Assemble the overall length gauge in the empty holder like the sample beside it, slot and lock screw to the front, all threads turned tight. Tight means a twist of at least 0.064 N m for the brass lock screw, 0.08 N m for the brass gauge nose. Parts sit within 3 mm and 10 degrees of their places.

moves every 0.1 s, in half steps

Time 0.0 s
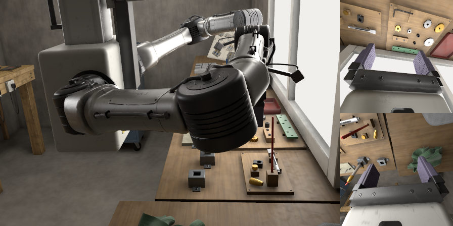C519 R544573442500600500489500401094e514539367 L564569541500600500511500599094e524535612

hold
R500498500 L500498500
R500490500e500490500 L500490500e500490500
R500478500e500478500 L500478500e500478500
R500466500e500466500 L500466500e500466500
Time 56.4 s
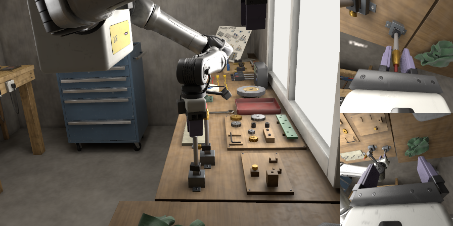C519 R544518442500600500489500401094e514485367 L512596479499600500520500402025e537552556

L500500500499418498500
L500500500499440498485
L500500500500464500500
L499500498500488500500
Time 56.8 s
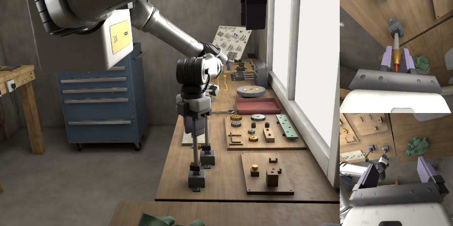C519 R544518442500600500489500401094e514485367 L512596479500600500562500421019e533558557

L502500499500534500500
L500500500500578500500
L500500500500602500500
L500500500500604500500
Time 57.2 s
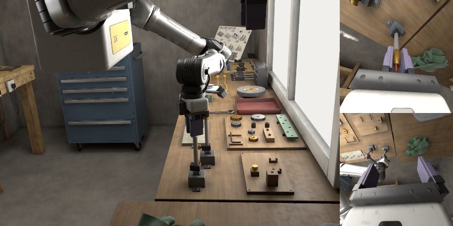C519 R544518442500600500489500401094e514485367 L512596479500600500522500402018e537552556

L500500500500604500500
L500500500500604500500
L500500500500604500500
L500500500500604500500
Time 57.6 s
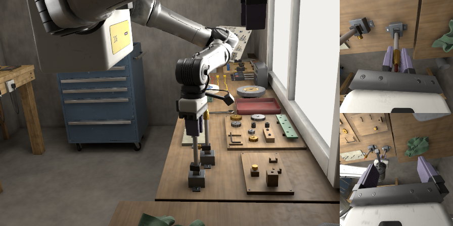C519 R544519442500600500489500401094e514485367 L512596479500600500450500413018e543542554

L500500500500604500500
L500500500500604500500
L500500500500604500500e517460486
L500500500500600500500
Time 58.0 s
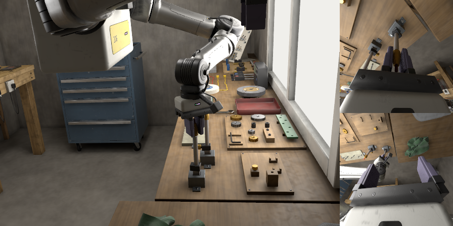C519 R544518442500600500489500401094e514485367 L512596479500600500404500471018e547533550

L500500500500584500500
L500500500500562500510
L500500500500536500507
L500500500500510500500
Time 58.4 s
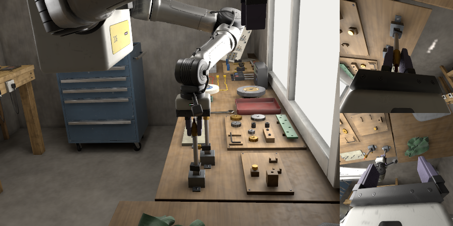C519 R544518442500600500489500401094e514485367 L512596479500600500401500517018e549527548

L500500500500464500500
L500500500500422500500
L500500500500400500500
L500500500500396500500
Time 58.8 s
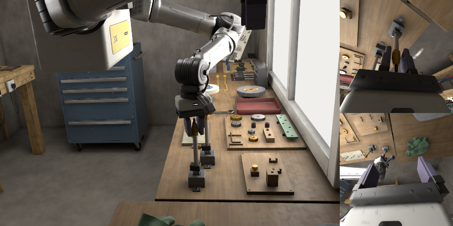C519 R544518442500600500489500401094e514485367 L512596479500600500404500473025e547532550

L500500500500396500500
L500500500500396500500e476552518
L500500500500396500500
L500502500500396500500
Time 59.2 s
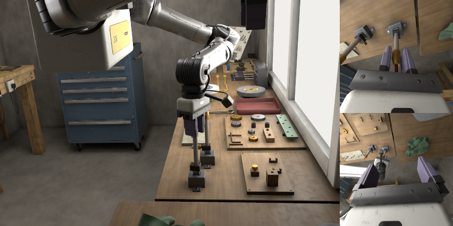C519 R544519442500600500489500401094e514485367 L512595479500600500448500415025e543542554

L500500500499396498500
L500500500499396498500
L500500500500396500500
L500500500500400500500
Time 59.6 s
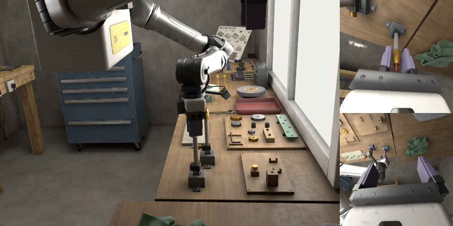C519 R544518442500600500489500401094e514485367 L512595479500600500520500402025e537552556

L500500500500416500500
L500500500500438500485
L500500500500464500500
L500502500502484499500
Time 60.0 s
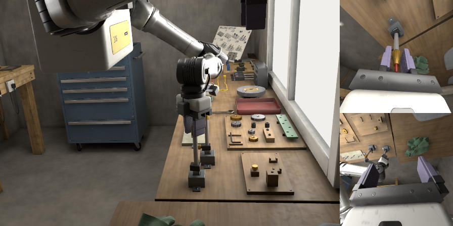C519 R544518442500600500489500401094e514485367 L512595479500600500562500421025e533557557

L500500500500494500500
hold
L500500500
hold
hold
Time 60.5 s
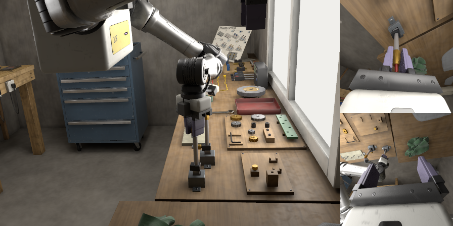C519 R544518442500600500489500401094e514485367 L512596479500600500564500423018e533558557

hold
L499500498500542500500
L499500498500584500500
L502500499500604500500
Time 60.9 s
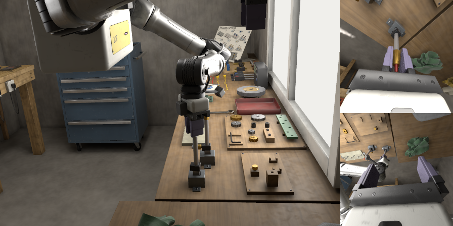C519 R544518442500600500489500401094e514485367 L512596479500600500531500405018e536554556

L500500500500604500500
L500500500500604500500
L500500500500604500500
L500500500500604500500
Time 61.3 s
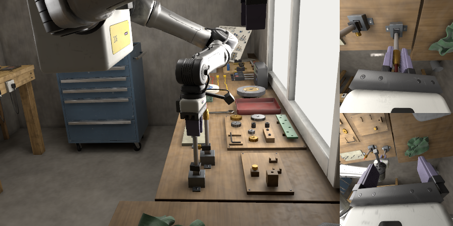C519 R544519442500600500489500401094e514485367 L512596479500600500458500409018e542544554

L500500500500604500500e522460489
L500500500500604500500
L500500500500604500500
L500500500500604500500
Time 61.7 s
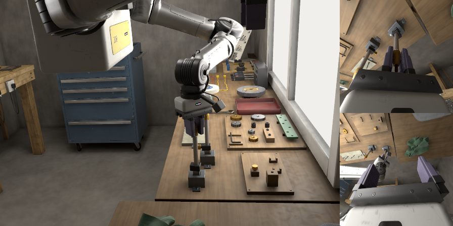C519 R544518442500600500489500401094e514485367 L512596479500600500408500462018e546535551

L500500500501600502500
L500500500500584500500
L500500500500562500510
L500500500500536500507
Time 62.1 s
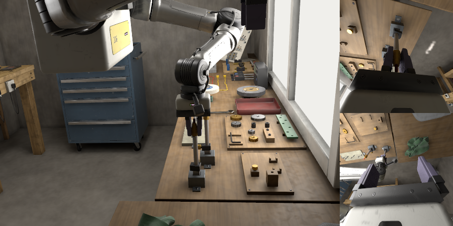C519 R544518442500600500489500401094e514485367 L512596479500600500401500515019e549527548

L500500500500510500500
L500500500500464500500
L500500500500422500500
L500500500500400500500
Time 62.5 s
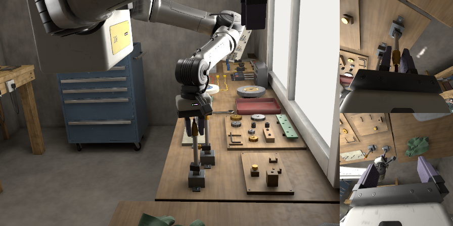C519 R544518442500600500489500401094e514485367 L512596479500600500402500482025e548530549

L500500500500396500500e479552521
L500500500500396500500
L500500500500396500500
L500500500500396500500
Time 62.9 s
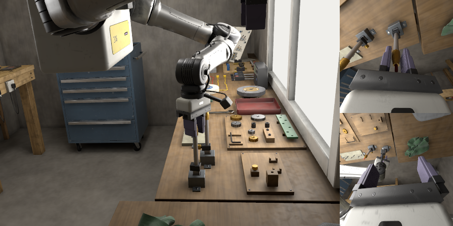C519 R544518442500600500489500401094e514485367 L512595478500600500440500420025e544540553

L500500500500396500500
L498500501500396500500
L500500500502396499500
L500500500502396499500
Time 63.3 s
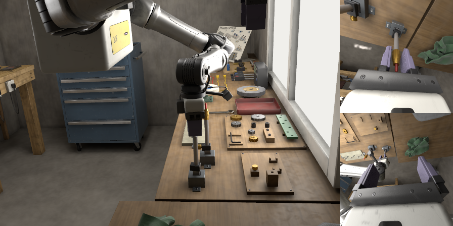C519 R544518442500600500489500401094e514485367 L512595479500600500511500401025e539549556

L500502500499400498500
L500502500499418498500
L500500500500438500485
L502500499500464500500
